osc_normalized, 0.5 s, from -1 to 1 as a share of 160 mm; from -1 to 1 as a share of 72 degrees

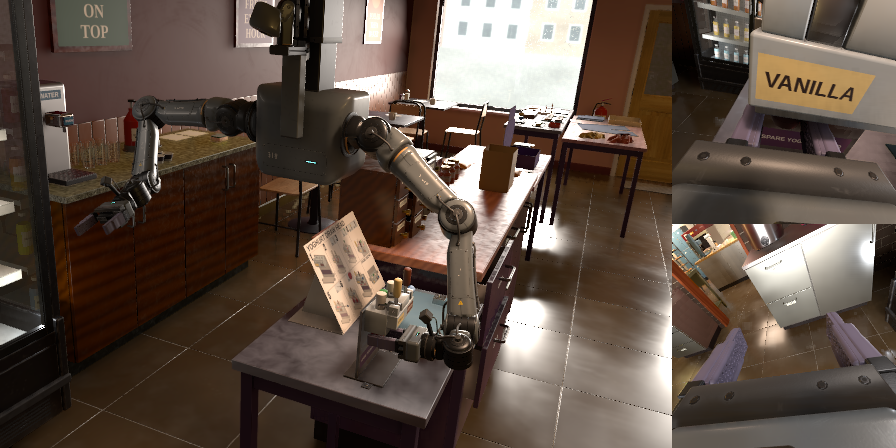R 496 -399 261, 96 14 -24, 9 -97 -22, 94. L 365 420 113, 6 -100 -7, -100 -6 0, 42. Base. Camera 1649 907 860, -85 -41 -32, -45 89 6

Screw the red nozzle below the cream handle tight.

[0.000, 0.000, 0.000, 0.000, 0.000, 0.000, -1.00, -0.072, 0.013, 0.001, 0.000, 0.000, 0.000, 0.11, 0.002, 0.000, -0.001]
